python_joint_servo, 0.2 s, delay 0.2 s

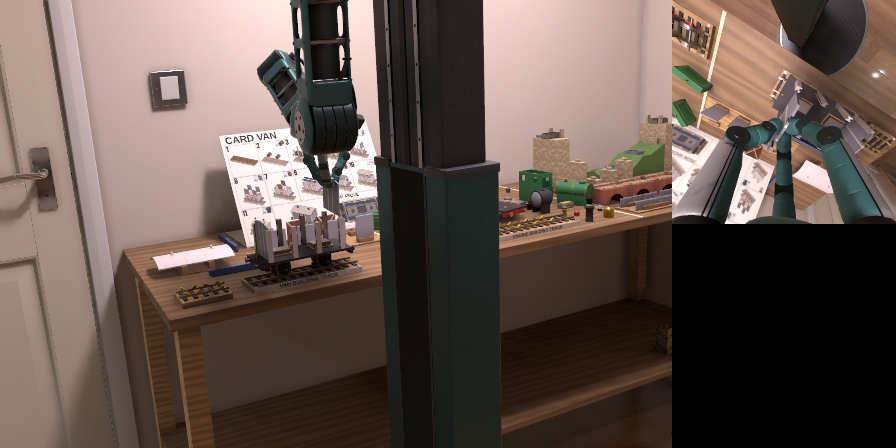R joints 95 -6 123 -47 -104 -110, -33 -257 197, -10 -5 -99, 100 -2 -9, 3, tips 0 -10 154, 8 5 153, -9 5 153. Torso joints 843. Base. Camera 529 1000 436, -40 -88 -24, -90 43 -7
arm.servo_j([1.653, -0.110, 2.144, -0.817, -1.809, -1.918])
arm.gripper.move(0.003)
arm.move_thumb(0.000, -0.010, 0.154)
arm.move_index(0.008, 0.005, 0.153)
arm.move_middle(-0.009, 0.005, 0.153)
torso.move(0.843)
base.move(0.000, 0.000, 0.000)

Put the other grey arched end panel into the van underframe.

arm.servo_j([1.653, -0.113, 2.129, -0.814, -1.797, -1.904])
arm.gripper.move(0.000)
arm.move_thumb(0.000, -0.003, 0.151)
arm.move_index(0.004, 0.001, 0.150)
arm.move_middle(-0.006, 0.001, 0.151)
